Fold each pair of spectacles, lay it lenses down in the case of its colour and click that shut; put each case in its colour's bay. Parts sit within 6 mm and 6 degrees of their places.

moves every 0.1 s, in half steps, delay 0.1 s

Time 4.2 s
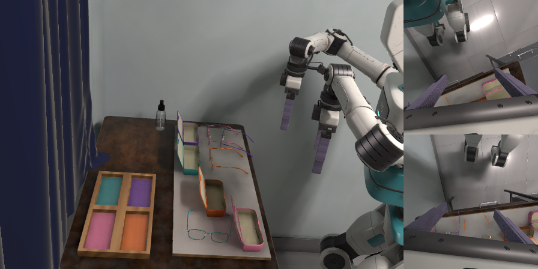C528 R590681623500600500476500403128e633624684 L600674547500600500476500403128e607618473

hold
B502500503
B506500512
B512500525
B518501537
L499500498 B523501547
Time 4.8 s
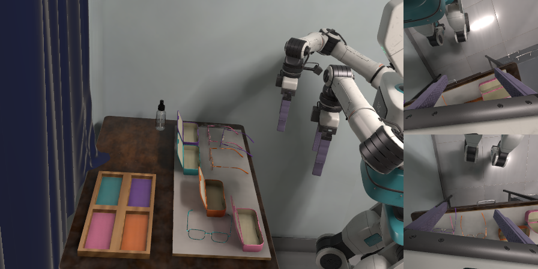C528 R582681617500600500483500401128e621624681 L598674542500600500483500401128e610618469

R498500496 B527501555
B531502563
B534502569
L499502498 B536502573
B536503574
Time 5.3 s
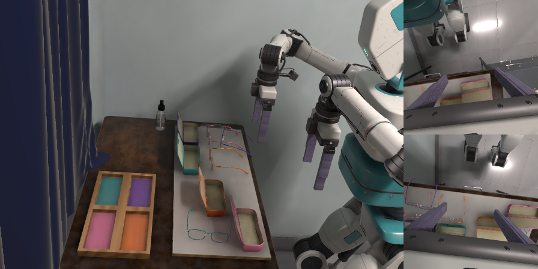C528 R557681591500600500508500400128e580624662 L592674522500600500508500400128e622618454

B536503574
B535502572
B533502567
B530502561
B526501553
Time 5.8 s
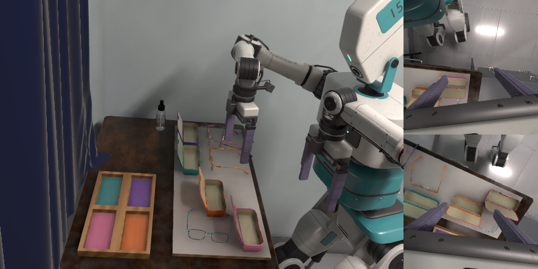C528 R540681560500600500532500405128e548624638 L590674502500600500532500405128e635619444

B521501544
B516501533
R501500502 B510500522
B504500510
R500500504 L499498503
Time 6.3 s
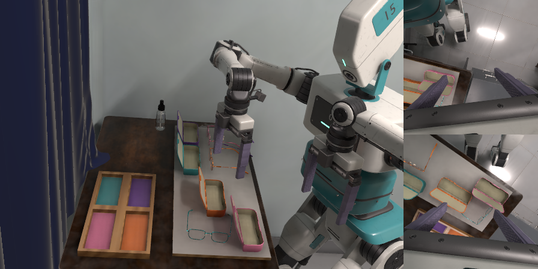C528 R535681542500600500545500411128e529624616 L592674491500600500545500411128e646619439

hold
hold
hold
R502486524491500496460 L476512506500504500460
R506468552481500490460 L447524516500508500460
